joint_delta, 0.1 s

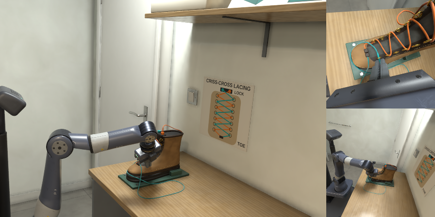R joints 22 16 61 31 93 -110, 510 -53 92, 32 43 -84, 94 -3 34, 3. Torso joints 172. Base. Camera -205 -1167 642, 56 80 -21, 83 -56 6

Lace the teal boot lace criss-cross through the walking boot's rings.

R500500500500500500497 B500500500
